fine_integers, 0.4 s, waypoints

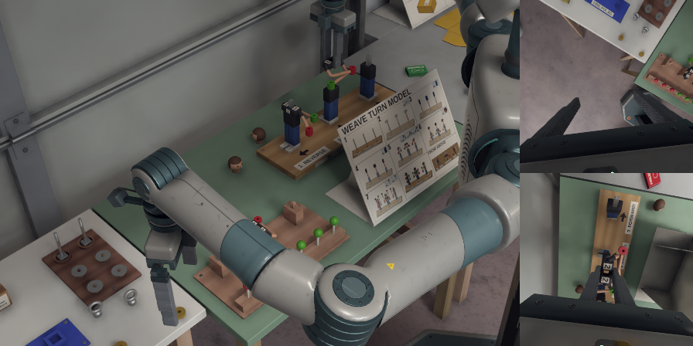R 454 -567 237, 0 1 -100, -80 60 0, 27. L 628 426 381, 0 0 -100, 0 -100 0, 128. Base. Camera 304 1227 1357, 16 -74 -65, -98 -17 -5
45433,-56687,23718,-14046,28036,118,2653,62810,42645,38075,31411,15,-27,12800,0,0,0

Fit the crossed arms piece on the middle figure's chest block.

45244,-57129,21341,-13953,28084,62,1641,62815,42712,38042,31402,19,-16,12800,-24,-36,-2
